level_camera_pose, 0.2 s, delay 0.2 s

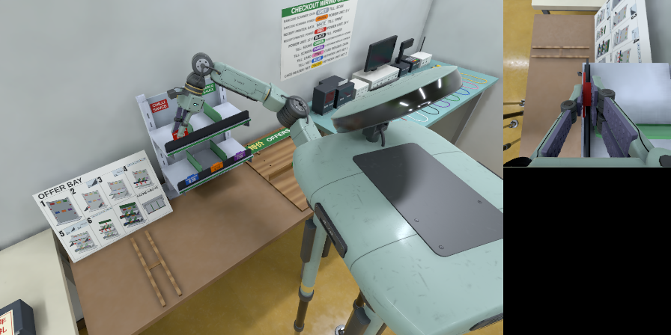R -286 565 847, -43 85 -30, -59 -1 81, 10. Base. Camera 983, -3 66 75, 100 5 0
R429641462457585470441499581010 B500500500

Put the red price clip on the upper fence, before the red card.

R428644462457585470441499581000
